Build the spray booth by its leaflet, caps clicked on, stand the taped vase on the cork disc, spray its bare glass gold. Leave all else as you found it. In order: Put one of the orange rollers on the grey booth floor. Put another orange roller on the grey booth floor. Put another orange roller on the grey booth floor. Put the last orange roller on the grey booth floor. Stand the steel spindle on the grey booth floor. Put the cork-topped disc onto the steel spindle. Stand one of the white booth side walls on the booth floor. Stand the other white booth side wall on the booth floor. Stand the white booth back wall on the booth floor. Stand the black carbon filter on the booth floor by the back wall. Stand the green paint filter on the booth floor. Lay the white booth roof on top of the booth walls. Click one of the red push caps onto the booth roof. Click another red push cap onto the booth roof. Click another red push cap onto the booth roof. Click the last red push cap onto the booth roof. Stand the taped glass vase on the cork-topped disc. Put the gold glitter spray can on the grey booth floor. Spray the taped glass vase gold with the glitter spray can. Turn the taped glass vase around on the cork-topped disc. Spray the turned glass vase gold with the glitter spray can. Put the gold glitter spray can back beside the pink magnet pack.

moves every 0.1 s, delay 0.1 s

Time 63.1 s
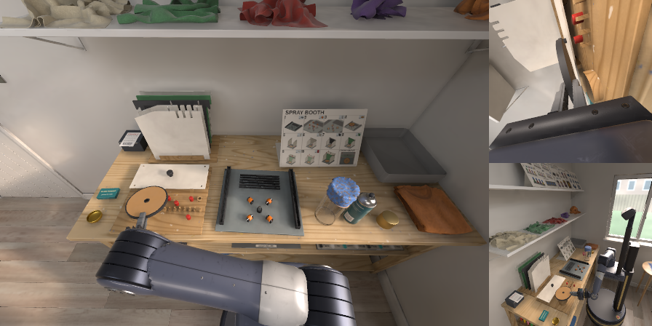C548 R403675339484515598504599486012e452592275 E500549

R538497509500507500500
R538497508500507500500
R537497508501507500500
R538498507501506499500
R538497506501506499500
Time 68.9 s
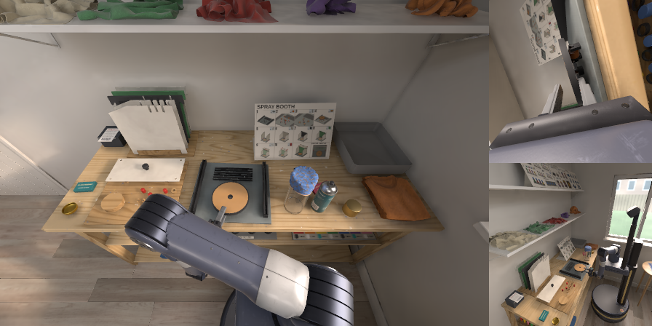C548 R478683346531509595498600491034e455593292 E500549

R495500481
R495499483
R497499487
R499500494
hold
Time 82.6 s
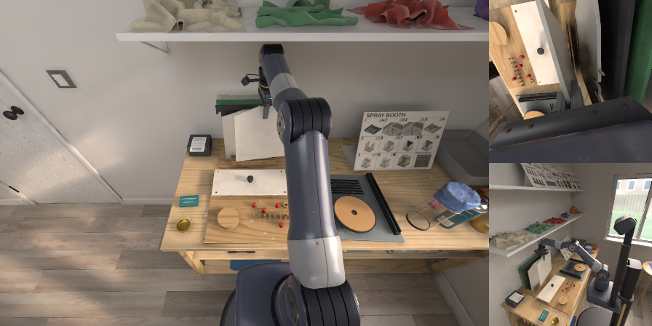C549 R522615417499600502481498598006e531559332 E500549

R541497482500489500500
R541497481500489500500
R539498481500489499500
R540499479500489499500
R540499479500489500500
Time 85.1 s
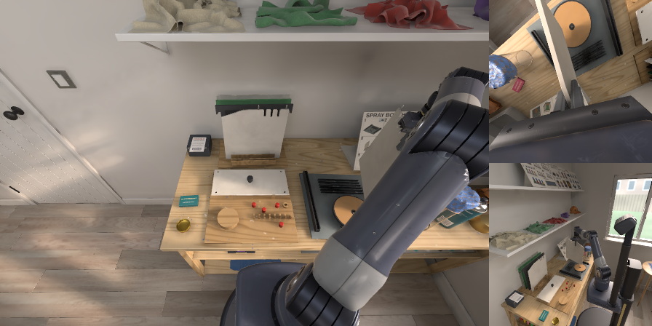C548 R638614367499600505402498521006e581548304 E500549

R534498479501490499500
R529498480500491499500
R522499484500493499500
R515499489501496499500
R506498494
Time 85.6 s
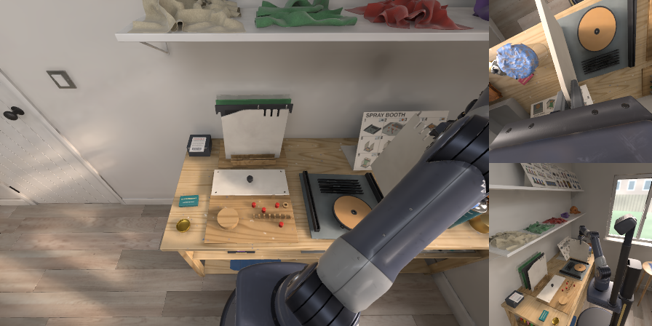C548 R654614357499600505400499505006e589552302 E500549

hold
R499498499
hold
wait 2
R498498500
R497497500
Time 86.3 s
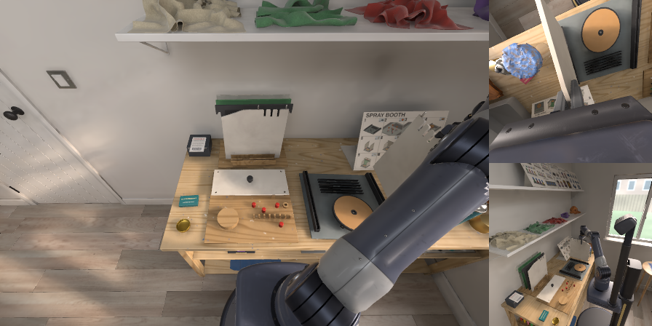C548 R656614356500600505400499505006e589552301 E500549

R497497500501499500500
hold
R499499499500500500500
hold
hold
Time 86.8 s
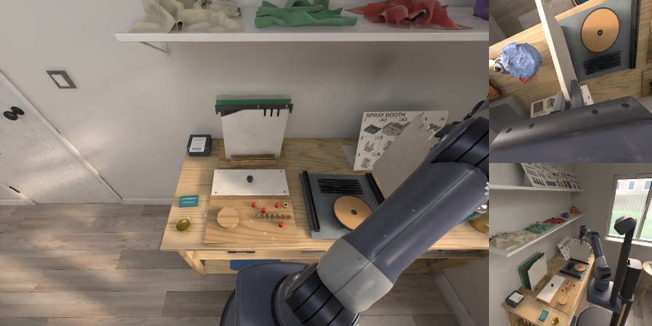C548 R655613356500600506400499504006e588552301 E500549

hold
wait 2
R501506497
R502514495501499499500
R501517496
R500513497
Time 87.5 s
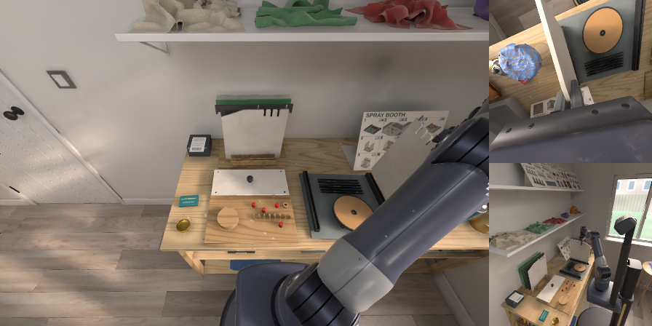C548 R656619355500600506400500503006e588552301 E500549

R500512497
R499513496
R499512493
R499511491
R500513495503500501500
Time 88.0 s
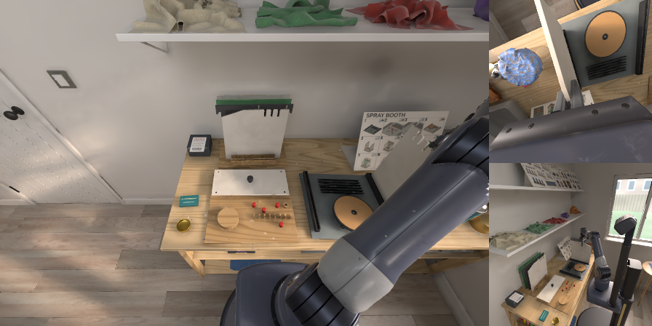C548 R656621353501600503400501503006e589552301 E500549

R500516502501500502500
R500519506500500502500
R500522508499500501500
R499524511498500501500
R500526511497500501500
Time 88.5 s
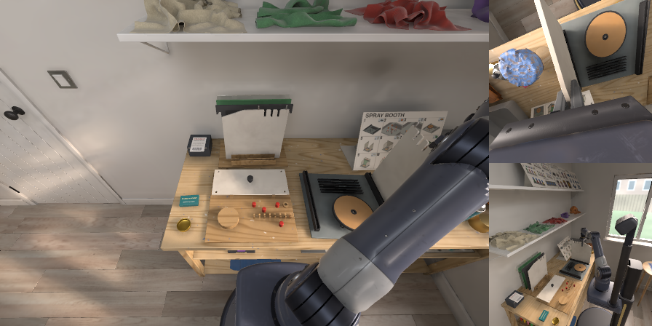C548 R657621354501600504400501503006e590553302 E500549

R499528511496500501500
R499529510
R502501502500500500500
hold
hold
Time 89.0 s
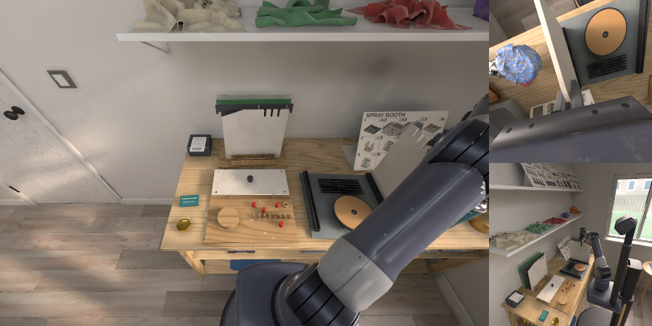C548 R657621356501600503400501503006e590554303 E500549

hold
hold
R499500499
R498496499501500501500
R497492498503500501500
R497490497505500500500
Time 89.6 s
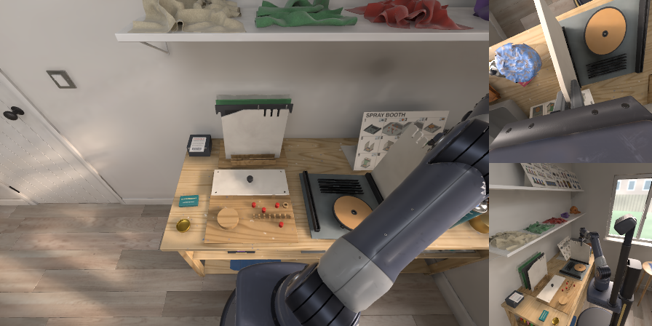C549 R656621356500600504400500503006e590554302 E500549

R496492496505500500500
hold
hold
hold
hold
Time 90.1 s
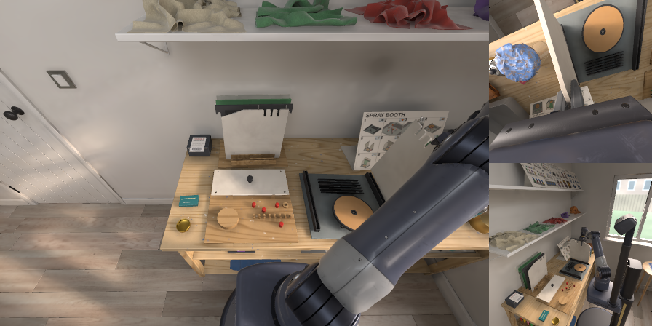C548 R655619355500600508400500503006e588551300 E500549

R499498499501500500500
hold
hold
R500499499
hold
hold
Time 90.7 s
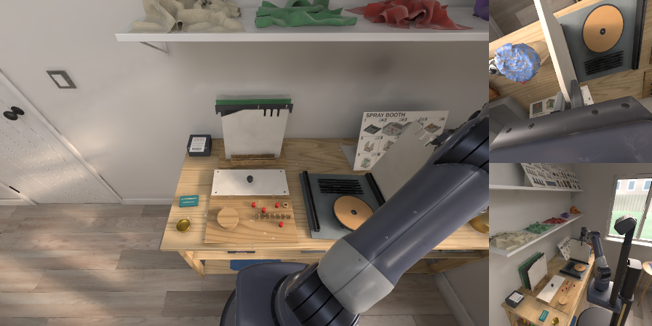C548 R656619355500600509400500503006e588551300 E500549

hold
R499503500
R500507500
R500510500
R499510499
R499506495
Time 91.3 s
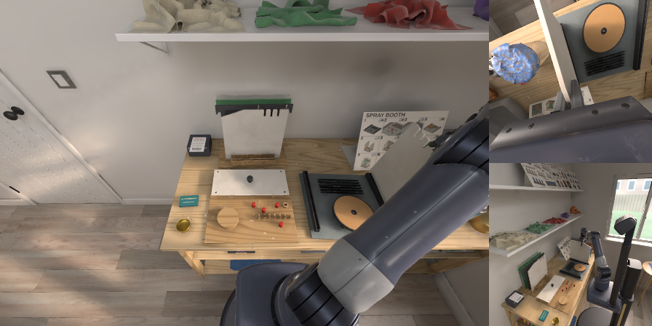C548 R656623355500600509400499503006e589552300 E500549

R499502491
R499502492500500500500
R499502496499500500500
R499503499497500500500
R499505502496500500500
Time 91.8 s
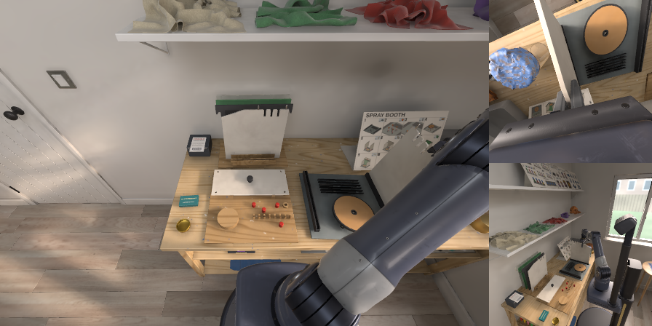C548 R656625353500600510400499503006e589551299 E500549

R499506503495500500500
R499505504495500500500
R499504504496500500500
R499505504496500500500
R500505504
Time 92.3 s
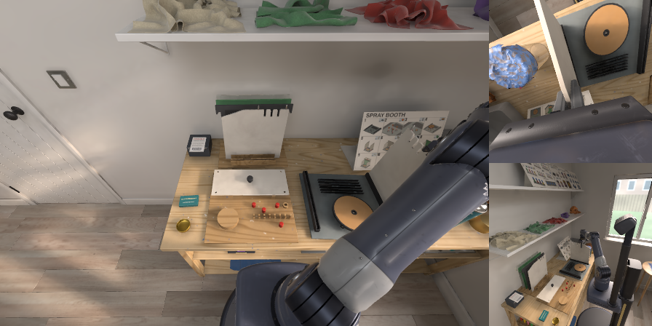C549 R656628356500600505400499503006e590554302 E500549

R500505503498500500500
R499504501
hold
hold
hold
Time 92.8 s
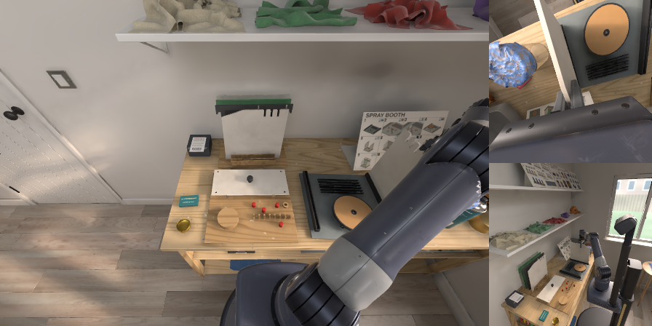C548 R656629357500600503400499503006e591556304 E500549

R500505500499500500520
hold
hold
hold
hold
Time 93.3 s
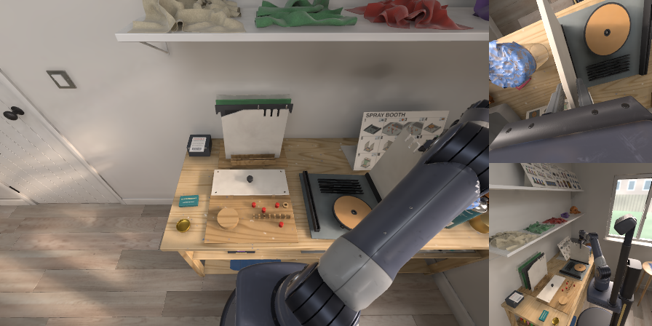C548 R656630357499600502400499503026e591557305 E500549

hold
hold
hold
hold
hold
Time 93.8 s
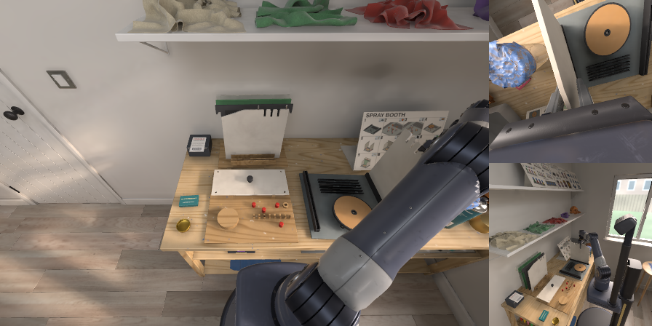C548 R656630357499600502400499503026e591557305 E500549

R500489500
R500478500500500500505
R500472500
R499472500
R493473503500502500500
